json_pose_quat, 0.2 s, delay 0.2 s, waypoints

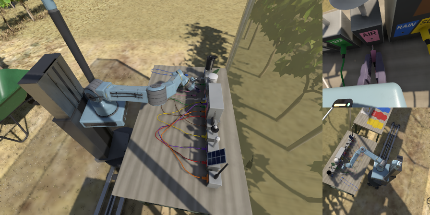R 720 122 52, 77 -12 -63, -16 -99 0, 10. Camera 492 -643 812, -4 63 -77, 100 0 -6
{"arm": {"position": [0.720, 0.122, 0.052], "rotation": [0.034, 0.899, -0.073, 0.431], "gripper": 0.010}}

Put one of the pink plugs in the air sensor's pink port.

{"arm": {"position": [0.730, 0.121, 0.053], "gripper": 0.000}}
